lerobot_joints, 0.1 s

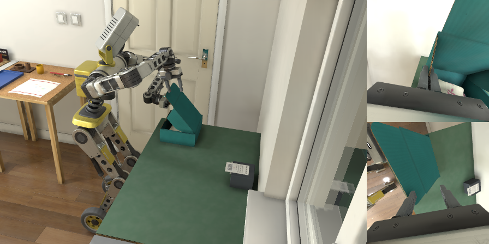R joints 119 23 -93 95 102 -92 -10, 454 -52 317, 28 -1 -96, 95 -12 28, 61. L joints 75 37 -120 128 -30 -99 111, 457 118 147, 100 -3 -4, -3 -100 -1, 2. Torso joints 370. Base. Camera 793 -1731 1124, -14 85 -51, 98 19 5
{"right_j1.pos": 118.8, "right_j2.pos": 22.8, "right_j3.pos": -92.6, "right_j4.pos": 95.4, "right_j5.pos": 101.6, "right_j6.pos": -91.5, "right_j7.pos": -10.4, "right_grip.pos": 55, "left_j1.pos": 74.6, "left_j2.pos": 36.9, "left_j3.pos": -119.8, "left_j4.pos": 128.5, "left_j5.pos": -30.2, "left_j6.pos": -98.5, "left_j7.pos": 110.9, "left_grip.pos": 2, "t1.pos": 370.4, "forward.pos": 0.0, "left.pos": 0.0, "turn_left.pos": 0.0}

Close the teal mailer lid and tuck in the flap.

{"right_j1.pos": 117.2, "right_j2.pos": 17.5, "right_j3.pos": -92.3, "right_j4.pos": 90.6, "right_j5.pos": 100.9, "right_j6.pos": -91.1, "right_j7.pos": -12.9, "right_grip.pos": 55, "left_j1.pos": 74.5, "left_j2.pos": 36.8, "left_j3.pos": -119.8, "left_j4.pos": 128.3, "left_j5.pos": -30.3, "left_j6.pos": -98.7, "left_j7.pos": 111.0, "left_grip.pos": 4, "t1.pos": 370.4, "forward.pos": 0.0, "left.pos": 0.0, "turn_left.pos": 0.0}
